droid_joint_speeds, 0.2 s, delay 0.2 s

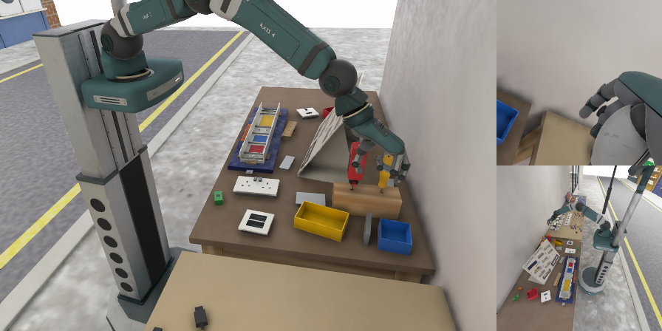R joints 13 61 60 22 0, 794 -156 258, 0 0 -100, 97 -23 0, 45, tips 15 6 120, 15 88 122, 6 44 74. Torso joints 865. Base. Camera 728 -828 688, -28 79 -54, 95 32 -3

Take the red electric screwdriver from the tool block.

[0.00, 0.00, 0.00, 0.00, 0.00, 0.36, 0.005, -0.049, 0.020, 0.025, 0.056, 0.020, -0.010, 0.070, 0.171, 0.000, 0.000, 0.000, 0.00]
